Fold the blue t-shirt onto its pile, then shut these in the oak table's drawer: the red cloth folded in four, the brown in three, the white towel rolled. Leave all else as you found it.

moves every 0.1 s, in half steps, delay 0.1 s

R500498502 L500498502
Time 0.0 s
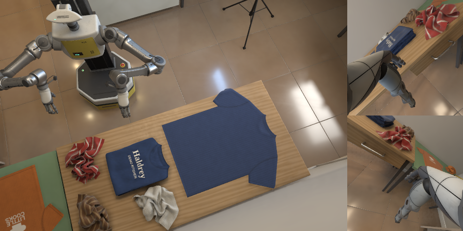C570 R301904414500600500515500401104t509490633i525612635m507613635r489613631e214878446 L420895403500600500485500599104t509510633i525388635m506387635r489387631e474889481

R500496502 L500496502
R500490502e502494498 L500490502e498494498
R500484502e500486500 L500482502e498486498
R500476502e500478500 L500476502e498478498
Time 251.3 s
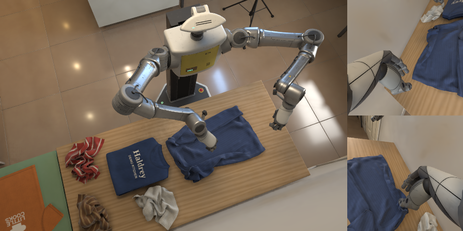C570 R553839334489599508580514442030t515527634i524574636m506574636r489574631e463742358 L648839363504599514528486595029t515472634i525426635m507427635r489426632e696790461

B500559499
B500555500
B500550500
B500542500
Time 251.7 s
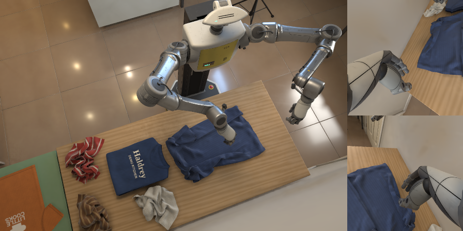C570 R576839342488599508580514442030t515527634i524574636m506574636r489574631e486742366 L672839371504599514528486595029t515472634i525426635m507427635r489426632e719790468

B500531500
B500519500
hold
hold
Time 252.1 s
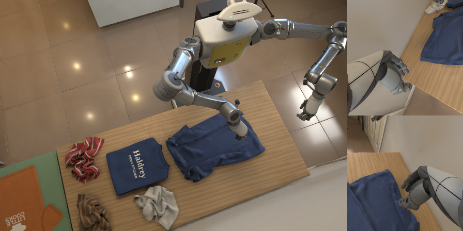C570 R588839346488599508580514441030t515527634i524574636m506574636r489574631e494742369 L683839375504599513528486595029t515472634i525426635m507427635r489426632e727790471

hold
hold
hold
hold
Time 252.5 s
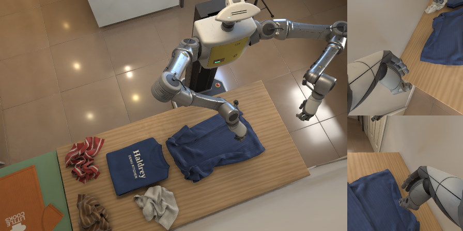C570 R586839345489599508580514441030t515527634i524574636m506574636r489574631e494742369 L682839374505599514528486595029t515472634i525426635m507427635r489426632e727790471

hold
hold
R501518522498486496500 L490516487498514502500
R509538543499472494500 L485536474494526503500
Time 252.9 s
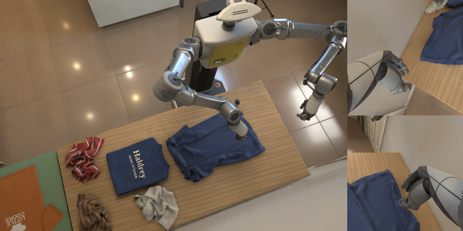C570 R587839346489599508581514443030t515527634i524574636m506574636r489574631e494744368 L682839374504599513530486594029t515472634i525426635m507427635r489426632e727791470

R512546550499468494500 L483544470494530503500
R514546550497468492500 L483544470494532503500
R512546550497468492500 L483544470493532505500
R510544552499468492500 L483542472493532505500
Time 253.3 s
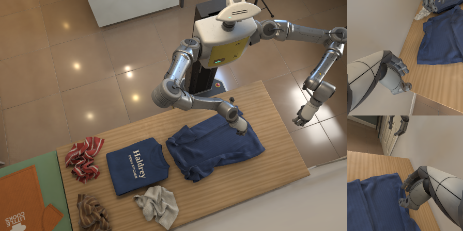C570 R590848355492600504591509461030t515527634i524574636m506574636r489574631e493752364 L679848368504600509549490587029t515472634i525426635m507427635r489426632e727797465

R510544552499468492500 L483542472494530503500
R510546552499470492500 L483544470492530503500
R512546550499470492500 L483544470492530503500
R514546550499468492500 L481544470493530505500
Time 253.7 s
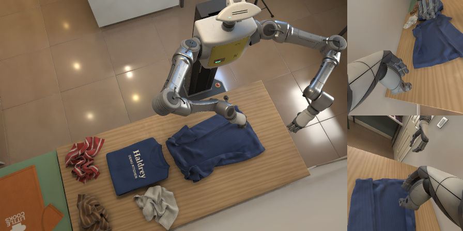C570 R594859367497600501599503486030t515527634i524574636m506574636r489574631e494767357 L676860360502600502571497571029t515472634i525426635m507427635r489426632e724808456

R519552559501468494500 L471548470493530509500
R526558570500470498500e553556474 L461554473493530511500
R530558572500470500500 L457558473493530511500
R530558572502470500500 L457558473492530513500
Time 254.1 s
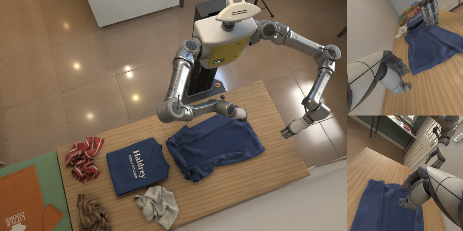C570 R598870378500600500600500507030t515527634i524574636m506574636r489574631e500776353 L670870354496600498584505555029t515472634i525426635m507427635r489426632e721816449

R530560572502470498500 L457558473492530513500
R528554568500472498500 L459554473493528511500
R515532542500482500500 L472530485495516507500
L488508497e490504487
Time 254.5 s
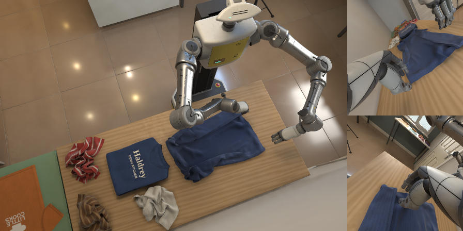C570 R605883394500600500595500530030t515527634i524574636m506574636r489574631e514789349 L660883347485599495593516534029t515472634i525426635m507427635r489426632e712828439

R497498506500500498500 L498496504498500500500
hold
L498498502
hold
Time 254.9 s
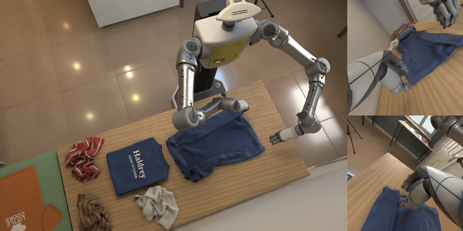C570 R606884396500600500595500532030t515527634i524574636m506574636r489574631e515791349 L659884346483598494593518531029t515472634i525426635m507427635r489426632e712828438

hold
R500498500 L500498500
R500498498
L500496500
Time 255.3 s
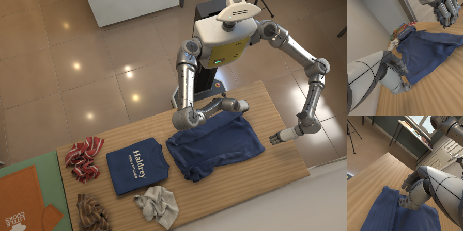C570 R606884395500600500595500532030t515527634i524574636m506574636r489574631e515791349 L659884346483598494593517532029t515472634i525426635m507427635r489426632e712828438

hold
hold
hold
R500504502502516502500t500497500i500502500m500503500r500503500 L494502499500508498500
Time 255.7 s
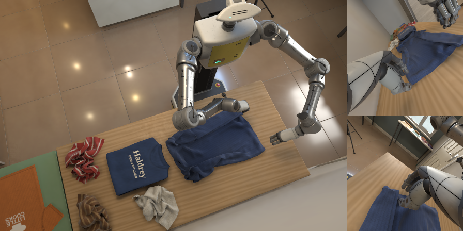C570 R606884395500600500595500532030t515527634i524574636m506574636r489574631e516790349 L660884346483598494593518532029t515472634i525426635m507427635r489426632e711828438

R504506502501530506500 L493506495500514496500
R504508500501536506500 L489508491501516494500
R506508499503536506500 L491506491499516494500
R506508501503536506500e512532501 L491506491499516494500
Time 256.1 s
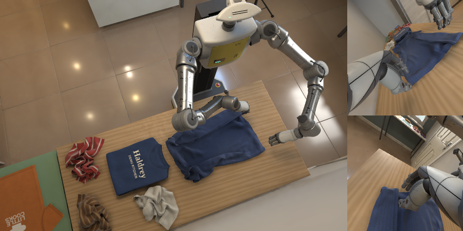C570 R607886395495600503600504507035t514525634i524576636m506576636r489577631e515799349 L658886344486599496597514521029t515472634i525426635m507427635r489426632e708829433

R506506503501536506500e512526499 L491506493500516496500
R504508500501536506500 L491506493500514496500
R504508500501536506500 L491506493501514494500
R506506501501536506500 L491506493501516494500
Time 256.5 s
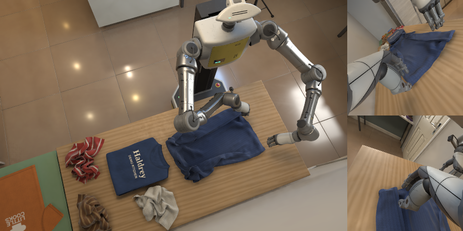C570 R608888395492599507598509483035t514525634i524576636m506577636r489577631e517804349 L657888342489599497599512510029t515472634i525426635m507427635r489426632e705829428

R506508501501536506500 L491508493501516494500
R504510500501536508500 L491506491499516494500
R506508501501534508500e530518504 L491506493499516494500
R506508501501534506500e530514504 L491506493500516496500
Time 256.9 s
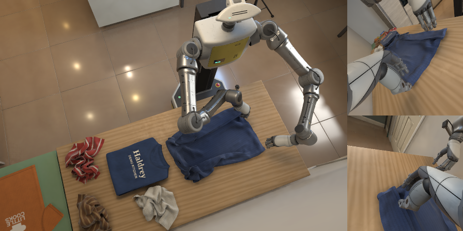C570 R609890394489599511589515457035t514525634i524576636m506577636r489577631e522810350 L656890340492600499600508498029t515472634i525426635m507427635r489426632e700829422

R504508500501536506500e530518506 L491506493500514496500
R504508502501536506500e530518506 L489508493501514494500
R506506501501536506500 L491506493499516494500
R506508501501536506500 L491506493499516494500
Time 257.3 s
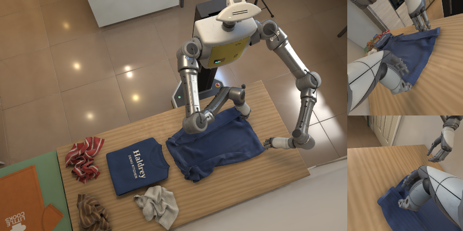C570 R611892395488598516573520435036t514525634i524576636m506577636r489577631e528814351 L654892338496600500599504486029t515472634i525426635m507427635r489426632e695828416

R504508500501534508500 L493506493501516494500
R504508500503534508500 L491506493501516494500
R504508500501532506500 L491506493498514496500
R502502500500520504500e518506504 L492504497498508498500
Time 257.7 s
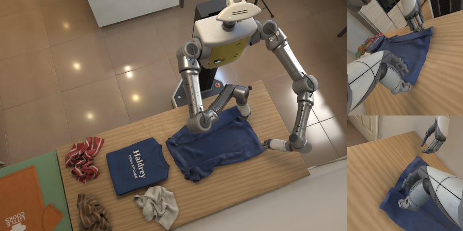C570 R612894394487597522552525418036t514525634i524576636m506577636r489577631e534818352 L653894336499600500597501474029t515472634i525426635m507427635r489426632e689827411

L496498500500504498500
R500498502
R500498502500500500500
hold
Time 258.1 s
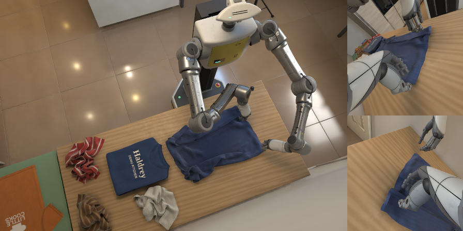C570 R613894394487597523546526415036t514525634i524576636m506577636r489577631e537819353 L652894335500600500596500471029t515472634i525426635m507427635r489426632e686827409

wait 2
L498498504
L497498506
R498500502
hold
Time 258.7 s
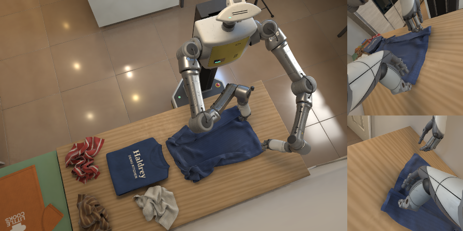C570 R613894394487597523546526415036t514525634i524576636m506577636r489577631e537819353 L652894336500600500596500472029t515472634i525426635m507427635r489426632e687827409

hold
R498498502
R502506504496500498500 L492506503t500499500i500501500m500501500r500501500
R507520507491500495500 L484522502
R511530509487500492500 L477534503
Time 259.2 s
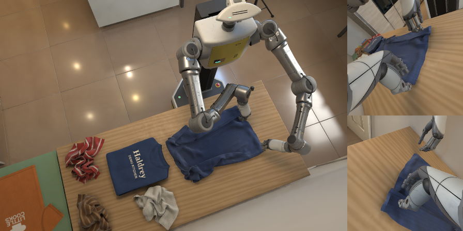C570 R613895394488597522547525415036t514525634i524576636m506577636r489577631e537820353 L652895336500600500596500472029t515472634i525426635m507427635r489426632e686828409

R513532512487500492500 L475538503
R509528509489500493500e515526512 L479532504
R503522504e507514507 L490522503
R500516502 L498516502
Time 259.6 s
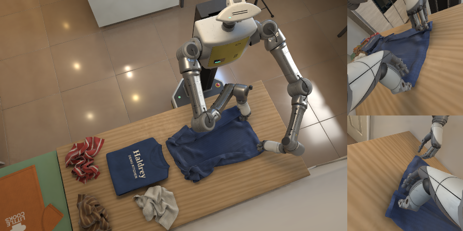C570 R616902396493599513548514413036t514525634i524576636m506577636r489577631e541827356 L647903336500600500596500471028t515471634i525427635m507427635r489427632e682832409

R498516502 L500516502
R498516502 L498516502
R498514502 L498516504
R498514502 L498516504
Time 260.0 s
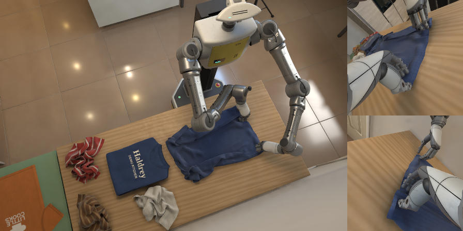C570 R616906396494599512548514413036t514525634i524576636m506577636r489577631e541830357 L647907336500600500596500471028t515471634i525427635m507427635r489427632e680834408

R500516502 L498514502
R500512502 L498510502
hold
L500502504
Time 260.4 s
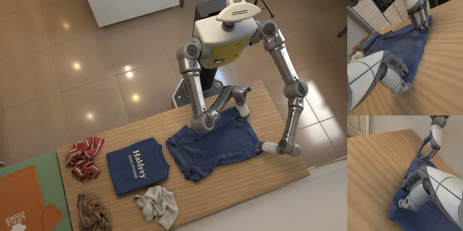C570 R616909396494599512548514413036t514525634i524576636m506576636r489577631e541832358 L647910336500600500596500471027t515471634i525428635m507428635r489427632e679835408

hold
hold
R498498502498500500500t501504500i500496500m500496500r500497500 L498502504t501496500i500503500m500503500r500504500
R496498503t501506500i500494500m500494500r500495500 L496502503t501495500i500504500m500504500r500506500
R495500505496500498500 Lt501495500i500504500m500504500e493496493
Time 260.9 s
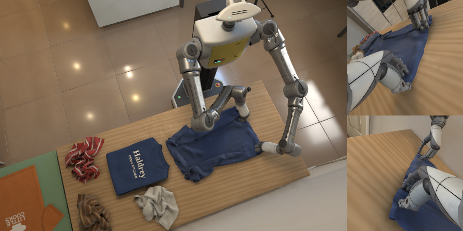C570 R616909396494599511548513413032t515526634i524574636m506575636r489576631e541832358 L647910336500600500596500471024t515470634i525429635m507429635r489429632e679835408

R497500506496500498500t501504500i500494500m500494500r500495500 L498502504t501495500i500505500m500504500r500506500
R500498504496500498500t501504500i500494500m500494500r500495500 L498502504t501496500i500504500m500504500r500506500
R498498504i500494500m500494500r500495500 L498502504t501496500i500505500m500504500r500506500
R497498506496500498500t501504500i500494499m500494499r500495500 L498502504t501496500i500505500m500504500r500506500
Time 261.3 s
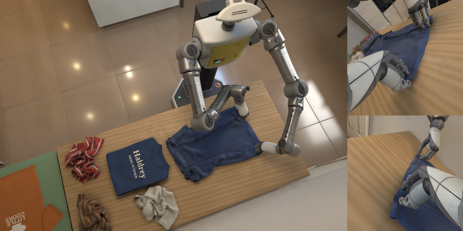C570 R615909397496599509548510413019t515532634i524567636m506567636r489569631e541833358 L646910336500600500596500471013t516464634i525434635m507434635r489437632e679835408

R497498506t501504500i500494499m500494499r500495500 L498502504t501496500i500505500m500504500r500506500
R495500505496500500500t501504500i500494500m500494500r500495500 L497502506t501496500i500505500m500504500r500506500
R495500505496500500500t501504500m500495500r500495500 Lt501495500i500505500m500505500r500506499
R497498506496500498500t501505500i500495500m500495500r500495500e504498500 L500504504t501495500i500505500m500505500r500506499
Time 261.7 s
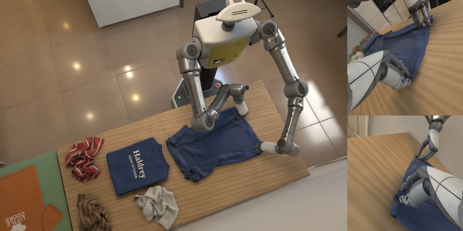C570 R615909397496600506548507413008t516536634i525560636m506560636r489563631e541834359 L645910336500600500596500471005t517460635i525439636m507439635r489444632e679835408

Rt501505500i500494499m500494499r500495500 L498504504t501494500i500506500m500505500
Rt501505500i500493499m500494499r500495500 Lt501493500i500506500m500506500
Rt501506500i500494499m500494500r500495500 Lt501497499i500507499m500506500
Rt501507500i500495499r500495500 Lt501493498i499504499m500502499
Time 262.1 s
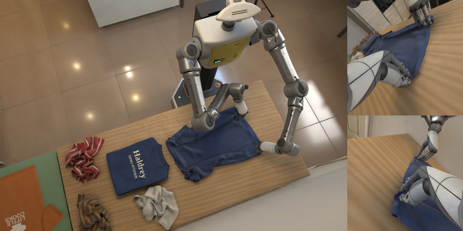C570 R615909398498600505548506412001t516538635i525556636m507556636r489557631e542834359 L645910336500600500596500471001t517460636i526443637m507442636r489449631e679835408

R498500502498500500500t501508497i499496498m500497498r500495500 Lt502483495i498508497m499505497
Rt502518494i497490496m499493496 Lt503474492i497512496m499506497
Rt503526490i496486494m499490495 L502504504t504470489i496515494m499508496
Rt503527490i496485494m499489495 Lt504471489
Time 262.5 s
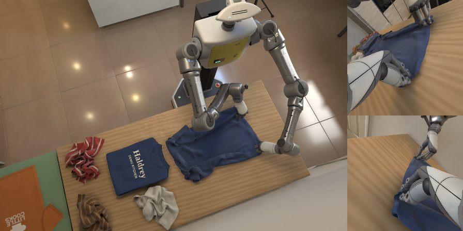C570 R615909398498600504548505412000t517539635i526555636m507556637r489552632e542834359 L645910336500600500596500471000t517459636i526444636m506442636r489449631e679835408

Rt503527490 Lt504471489
Rt503527490 Lt504471489
R500498502t503527490 L500502504t504471489
R501486506498500498500t503527490 L502492502t504471489
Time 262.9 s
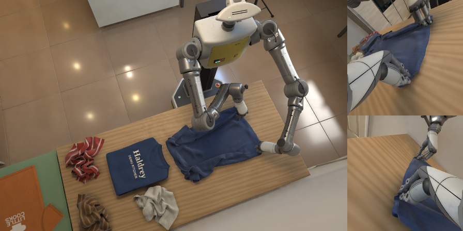C570 R615909398498600504548505412000t517539635i527553635m507556637r489552632e542834359 L645910336500600500596500471000t517459636i524444636m506442636r489449631e679835408

R505474511495500495500t503527490 L506478503t504471489
R505468513491500495500t503527489 L506468503t504471489
R504468515490500497500t503527489 L505464505t504471489
R504468517492500497500t503527489e522490503 L505464505t504471489
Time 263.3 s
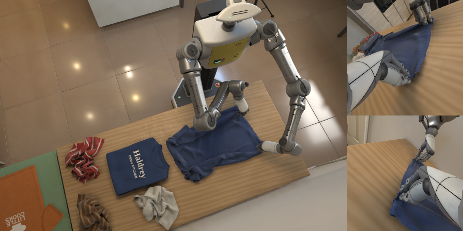C570 R616904400501600500548499412000t517539635i527553635m507556637r489552632e544834359 L646906336500600500596500471000t517459636i524444636m506442636r489449631e681834409

R506470515493500495500t503527489e522488503 L506464503t504471489
R506470515493500495500t503527489 L506464501t504471489
R504470515492500497500t503527490 L504466500t504471489
R501480508494500497500t503527490 L502478502t504471489
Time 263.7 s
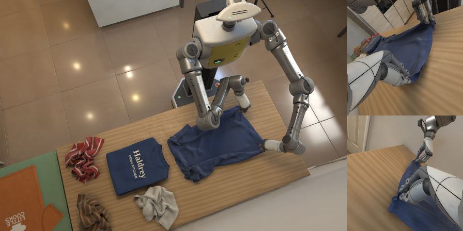C570 R617897402504600494548493413000t517539635i527553635m507556637r489552632e549832360 L648898336500600500596500471000t517459636i524444636m506442636r489449631e685830409

Rt503527489 Lt504471489
Rt503527489 L498498502t504472489
Rt503527489 Lt504472489
Rt503527489 Lt504472489
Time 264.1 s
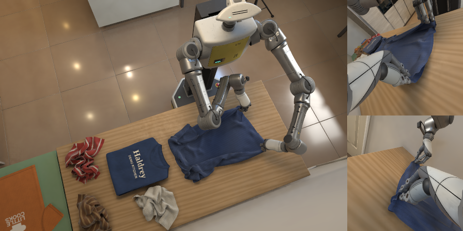C570 R617896403505600492548491413000t517539635i527553635m507556637r489552632e550832361 L648896336500600500596500471000t517459636i524444636m506442636r489449631e686829409

Rt503527489 Lt504471489
Rt503527489 Lt504471489
R499494506500496500500t503527489 L500492500500496500500t504472489
R503482512498488500500t503527490 L503480494500490500500t504472489
R506470517496480498500t503527490 L505468491500486500500t504472489
R508466521496478498500t503527489e509464489 L507464489500484500500t504471489e508480497
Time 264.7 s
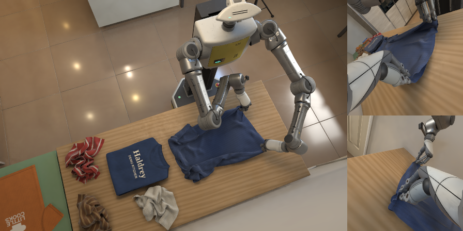C570 R618894404505600492551491415000t517539635i527553635m507556637r489552632e551831360 L648895335500600500597500475000t517459636i524444636m506442636r489449631e686828410

R508468521498478498500t503527489e507462489 L505464489500482500500t504471489e510478499
R508468519498476498500t503527489e501464488 L505462489498482500500t504472489
R506468519498478498500t503527489e503464490 L505464489498482500500t504472489
R506468519498478498500t503527489 L505464489500482500500t504472489
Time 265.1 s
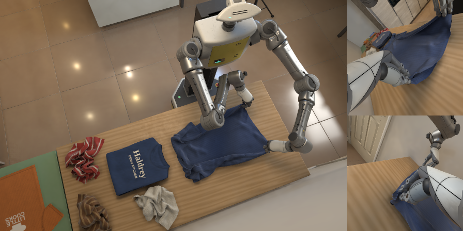C570 R620887408508599491565488425000t517539635i527553635m507556637r489552632e553824359 L650887333500600500599500488000t517459636i524444636m506442636r489449631e690824411

R506468519496476498500t503527489 L508464487500484500500t504471489
R504466521498474498500t503527490 L510464483500484500500t504472489
R502466520500472498500t503527490 L511464479500484500500t504472489
R502464520500472498500t503527489 L511464479500484500500t504472489
